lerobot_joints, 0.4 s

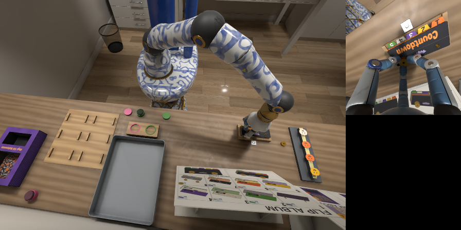R joints -46 50 19 78 -18 55 37, 361 469 54, 0 -1 -100, 85 53 0, 16, tips 0 -15 146, 14 9 146, -14 8 146. Torso joints 514. Base. Camera 682 167 746, -47 -8 -88, -12 99 -2
{"j1.pos": -46.1, "j2.pos": 50.2, "j3.pos": 18.6, "j4.pos": 77.7, "j5.pos": -17.7, "j6.pos": 55.3, "j7.pos": 36.6, "grip.pos": 12, "thumb_x.pos": 0.0, "thumb_y.pos": -15.4, "thumb_z.pos": 146.3, "index_x.pos": 14.4, "index_y.pos": 8.6, "index_z.pos": 146.4, "middle_x.pos": -14.4, "middle_y.pos": 7.8, "middle_z.pos": 146.5, "t1.pos": 513.6, "forward.pos": 0.0, "left.pos": 0.0, "turn_left.pos": 0.0}

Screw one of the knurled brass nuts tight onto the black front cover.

{"j1.pos": -46.5, "j2.pos": 49.9, "j3.pos": 17.8, "j4.pos": 78.1, "j5.pos": -17.0, "j6.pos": 54.7, "j7.pos": 78.6, "grip.pos": 1, "thumb_x.pos": 0.0, "thumb_y.pos": -9.1, "thumb_z.pos": 143.6, "index_x.pos": 5.5, "index_y.pos": 4.2, "index_z.pos": 142.2, "middle_x.pos": -6.5, "middle_y.pos": 3.9, "middle_z.pos": 142.2, "t1.pos": 513.1, "forward.pos": 0.0, "left.pos": 0.0, "turn_left.pos": 0.0}
